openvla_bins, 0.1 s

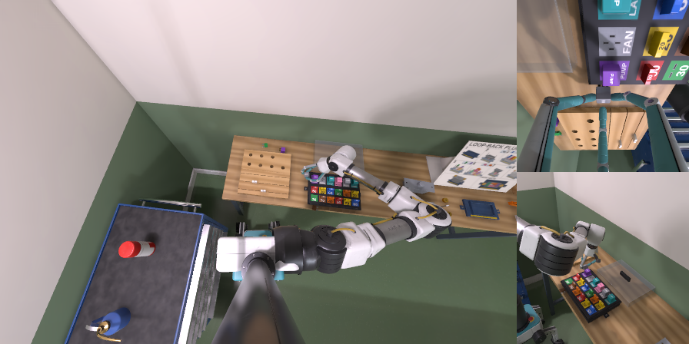R 279 11 1125, -39 29 87, -56 68 -48, 26, tips 0 -20 199, 18 12 199, -14 8 198. Base. Camera 1112, -1 -36 -93

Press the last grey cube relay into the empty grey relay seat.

130 128 127 128 133 126 16 128 128 128 128 128 128 128 128 128 128 128 128
